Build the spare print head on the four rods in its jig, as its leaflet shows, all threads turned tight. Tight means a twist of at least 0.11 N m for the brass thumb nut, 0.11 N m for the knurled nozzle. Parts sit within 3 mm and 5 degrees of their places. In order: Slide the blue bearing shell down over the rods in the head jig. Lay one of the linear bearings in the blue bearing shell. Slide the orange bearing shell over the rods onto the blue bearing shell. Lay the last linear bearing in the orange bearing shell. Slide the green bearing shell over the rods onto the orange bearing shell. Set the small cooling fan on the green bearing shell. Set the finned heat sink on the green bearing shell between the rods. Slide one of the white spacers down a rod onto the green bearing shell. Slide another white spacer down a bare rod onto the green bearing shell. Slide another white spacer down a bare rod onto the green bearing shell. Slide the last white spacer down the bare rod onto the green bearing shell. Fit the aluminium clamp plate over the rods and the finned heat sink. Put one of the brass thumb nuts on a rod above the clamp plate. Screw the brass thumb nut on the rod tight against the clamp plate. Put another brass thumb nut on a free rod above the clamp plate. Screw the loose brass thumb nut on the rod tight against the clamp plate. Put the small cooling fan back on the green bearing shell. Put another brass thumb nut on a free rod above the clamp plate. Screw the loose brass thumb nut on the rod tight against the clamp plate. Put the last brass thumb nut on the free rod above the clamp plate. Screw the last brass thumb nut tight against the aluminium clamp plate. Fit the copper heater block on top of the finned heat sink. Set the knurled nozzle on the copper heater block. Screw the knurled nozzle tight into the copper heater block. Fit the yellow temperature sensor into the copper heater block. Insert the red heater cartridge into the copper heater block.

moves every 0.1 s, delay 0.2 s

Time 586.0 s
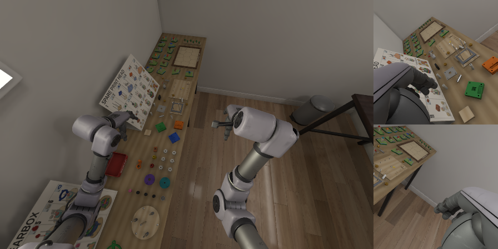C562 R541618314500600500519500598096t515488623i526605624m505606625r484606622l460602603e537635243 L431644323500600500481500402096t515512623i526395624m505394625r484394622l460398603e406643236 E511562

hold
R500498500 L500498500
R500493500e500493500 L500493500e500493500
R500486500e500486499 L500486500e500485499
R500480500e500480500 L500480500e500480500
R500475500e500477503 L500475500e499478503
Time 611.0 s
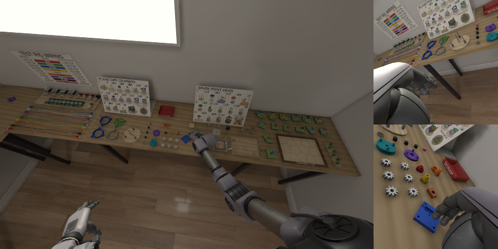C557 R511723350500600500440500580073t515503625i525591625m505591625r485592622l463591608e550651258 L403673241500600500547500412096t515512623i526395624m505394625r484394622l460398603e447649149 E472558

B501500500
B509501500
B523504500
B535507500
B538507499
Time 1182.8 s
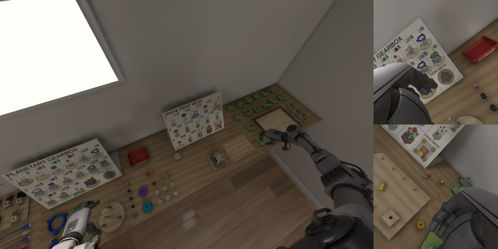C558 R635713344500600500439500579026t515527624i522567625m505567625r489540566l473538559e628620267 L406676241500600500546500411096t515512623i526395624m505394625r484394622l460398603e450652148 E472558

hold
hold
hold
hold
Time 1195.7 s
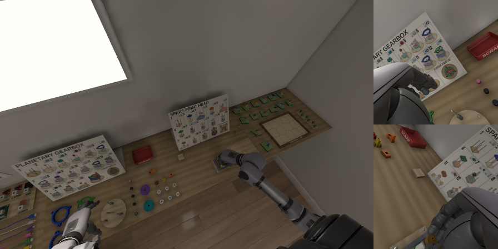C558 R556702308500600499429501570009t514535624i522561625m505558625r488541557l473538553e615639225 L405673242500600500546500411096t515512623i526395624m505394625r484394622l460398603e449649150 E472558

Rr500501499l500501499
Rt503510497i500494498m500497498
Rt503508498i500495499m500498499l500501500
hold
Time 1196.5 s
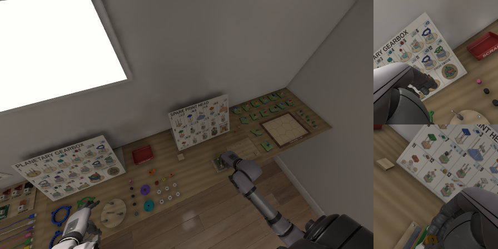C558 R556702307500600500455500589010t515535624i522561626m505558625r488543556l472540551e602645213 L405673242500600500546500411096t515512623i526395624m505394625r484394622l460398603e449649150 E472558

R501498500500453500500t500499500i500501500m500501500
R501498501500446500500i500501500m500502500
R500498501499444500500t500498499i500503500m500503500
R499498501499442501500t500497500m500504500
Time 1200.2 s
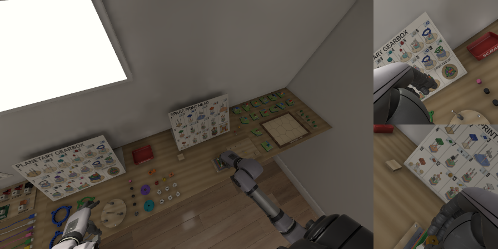C558 R555702307500600500443500582011t515533624i522560625m505559625r488543555l472540551e604644215 L405673242500600500546500411096t515512623i526395624m505394625r484394622l460398603e449649150 E472558

R500498501499444501500i500501500m500501500
R499498501499444501500t500497500i500503500m500503500
R499498501499443501500t500497500m500503500
R500501501499442501500
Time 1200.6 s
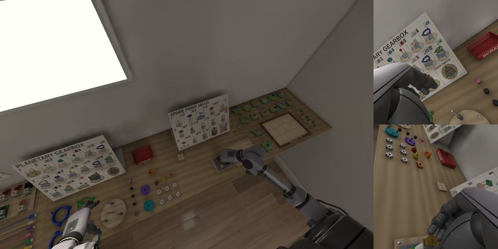C558 R556702308501600500401501516015t515531624i522562625m505560625r488543555l472540551e620635236 L405673242500600500546500411096t515512623i526395624m505394625r484394622l460398603e449649150 E472558

R500502501499447500500i500501500m500503500r500498504l500499503
R500501500499466500500i500501500m500502500r500499505l501498505
Rr500499505l501498505
Rr500499505l500499505
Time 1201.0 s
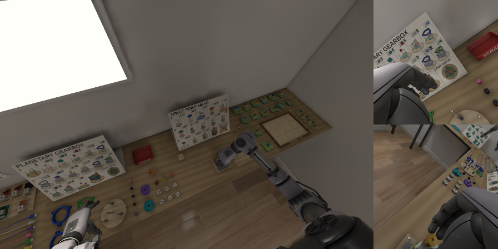C558 R556702308499600501419500442020t515529624i522564625m505564625r488542558l473539553e608642251 L405673242500600500547500411096t515512623i526395624m505394625r484394622l460398603e449649151 E472558

Rr500499505
R499500500499500500500i500498500m500498500r500499504l500500502
Rt500504500i500495500m500495500
Rr500499501
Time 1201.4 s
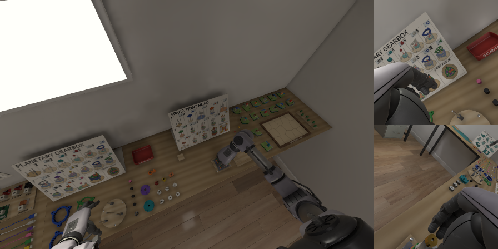C558 R556702308500600500421500438021t515529624i522565625m505565625r489541564l473537558e605643253 L405673242500600500546500411096t515512623i526395624m505394625r484394622l460398603e449649150 E472558

Ri500495500m500495500
Rt500503501i500499500m500495500
Rt500498500m500495500
Rt500501499i500497499m500499499
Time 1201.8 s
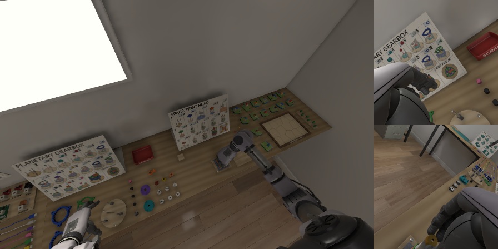C558 R556702308500600500422499438013t515532624i522561626m505559625r489540566l473537559e605643253 L405673242500600500546500411096t515512623i526395624m505394625r484394622l460398603e449649150 E472558

Rt501506498i500494498m500498498r500500499
Rt501511497i499493498m500497498r500500497l500500498
R500500501
R500500501500504500500t501509498r500500497l500500497
R499500500501525499500r500500497
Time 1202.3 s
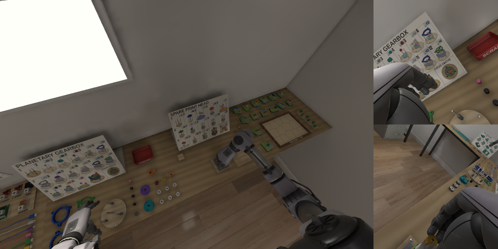C558 R556702308500600500422500438011t515532624i522560625m505557625r489540565l473537559e605643253 L405673242500600500546500411096t515512623i526395624m505394625r484394622l460398603e449649150 E472558

R500500499501547499500m500496498r500500497l500500498
R500499498500557500500t501510497r500500497l500500498
R499499499500560501500t502511497i499493498m500495498r500501497l500500498
R499499499501561501500t502513496r500501497l500501498
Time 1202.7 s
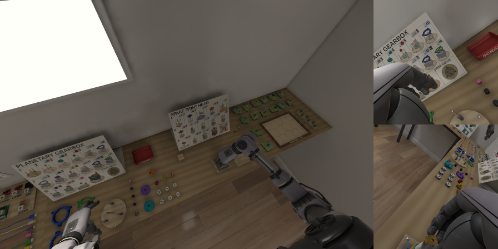C558 R556702308501600500405501469010t515533624i522560625m505557625r489540561l473537556e613639248 L405673242500600500546500411096t515512623i526395624m505394625r484394622l460398603e449649150 E472558

R500499499502560501500i499492498l500501498
R499500499502560500500r500501498
R499501499501557500500i499492497l500501499
R499500499501536500500
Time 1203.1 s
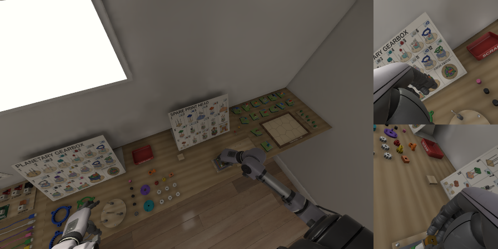C558 R556702308500600499415501553010t515533624i522560626m505557625r488541557l473538553e617638228 L405673242500600500546500411096t515512623i526395624m505394625r484394622l460398603e449649150 E472558

R500500500501514499500
Rr500501500l500501499
hold
hold
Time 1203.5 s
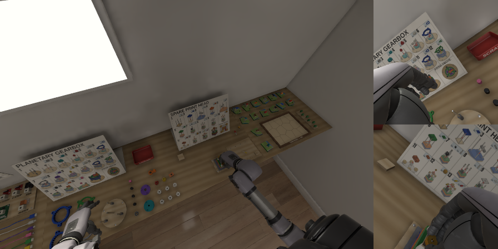C558 R556702308500600500455500590010t514533624i522559625m505557625r488542556l473539552e601645213 L405673243500600500546500411096t515512623i526395624m505394625r484394622l460398603e449649150 E472558

hold
R499500500500494500500t501506498i500496499m500498499
R499500500500485500500t500501500i500499500m500499500
R501499500500469500500t500499500i500501500m500501500
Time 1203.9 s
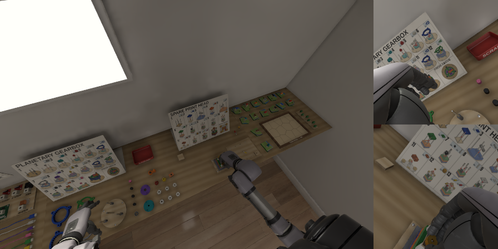C558 R555702307500600500455500589010t514533624i522559625m505557625r488543556l472540551e601646213 L405673242500600500546500411096t515512623i526395624m505394625r484394622l460398603e449649150 E472558

R501498500499453500500
R502498500499444500500t500499500i500501500m500502500
R500498501499443501500t500499500i500501500m500502500
R499498500499444501500t500496500i500504500m500504500
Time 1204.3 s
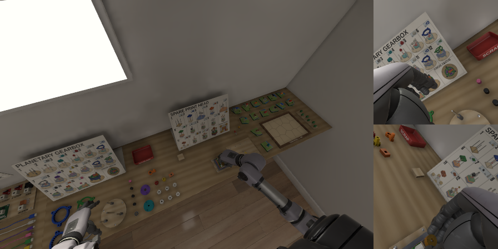C558 R556702308501600500416501554013t515531624i522561626m505558625r488543556l472540551e614640224 L405673242500600500546500411096t515512623i526395624m505394625r484394622l460398603e449649150 E472558

R499499501499443501500t500497500
R500501501499443501500m500505500r500499503l500499503
R501502501499446501500r500498506l501498505
R501501501499466500500r500497507l501498505
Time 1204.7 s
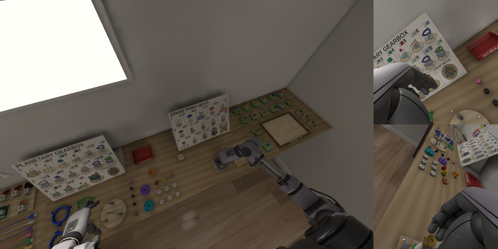C558 R556702308501600501401501485020t514528624i522564626m505561625r488543556l472540551e617637245 L405673242500600500546500411096t515512623i526395624m505394625r484394622l460398603e449649150 E472558

R500501500499487500500r500499505l500499505
Rr500500504
R500500500499500499500
hold
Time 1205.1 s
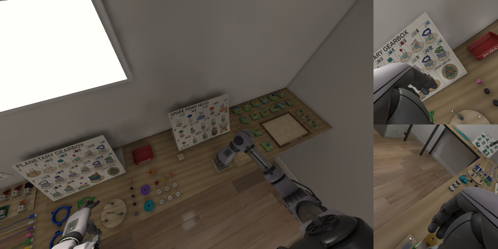C558 R556702308499600500422500438022t515528624i522565626m505565625r489540564l473537558e605643253 L405673242500600500546500411096t515512623i526395624m505394625r484394622l460398603e449649150 E472558

Rl500500501
Rt500501500i500497499m500499500r500500501
Rt500505500i499493499m500496500
Ri499494500m500496500
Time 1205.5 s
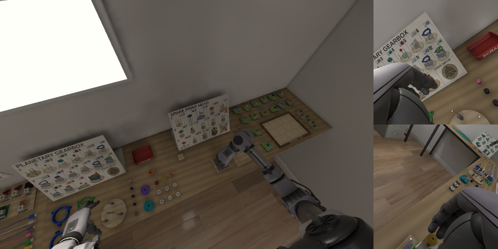C558 R556702308500600500422500438022t515528624i522565626m505565625r489540565l473537559e604643253 L405673242500600500546500411096t515512623i526395624m505394625r484394622l460398603e449649150 E472558

Rt500504500i500501500m500495500
Rt500499500m500495500
Rm500495500
Rm500495500
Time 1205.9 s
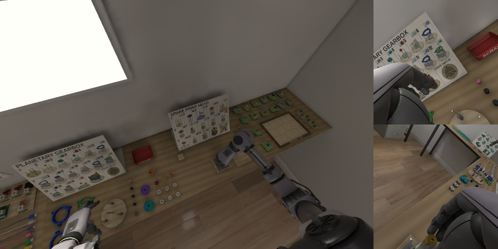C558 R556702308500600500422500438014t514532624i522562625m505560625r489540566l473537560e604643253 L405673242500600500546500411096t515512623i526395624m505394625r484394622l460398603e449649150 E472558

Rt501504499i500498500m500499499r500500499
Rt501507498i500496499m500499498r500500497l500500498
hold
R500500500500504500500r500500497l500500497
